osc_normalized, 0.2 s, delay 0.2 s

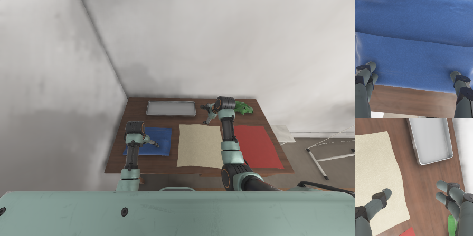R 591 -173 926, 37 15 -91, 92 -22 34, 79, tips 0 -49 146, 12 47 147, -12 47 147. L 405 214 837, 0 0 -100, 8 -100 0, 126, tips 0 75 145, 12 -74 146, -12 -74 147. Base. Head 0 55. Camera 124 24 1561, 57 -1 -82, 0 -100 2

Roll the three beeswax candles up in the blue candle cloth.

[0.000, 0.000, 0.000, 0.000, 0.000, 0.000, -0.26, 0.000, 0.000, 0.000, 0.000, 0.000, 0.000, 0.000, 0.000, 0.000, 0.024, -0.001, -0.003, 0.000, 0.000, 0.000, -1.00, 0.000, 0.000, 0.000, 0.000, 0.000, 0.000, 0.000, 0.000, 0.000, 0.000, 0.000, 0.000, 0.000, 0.000]
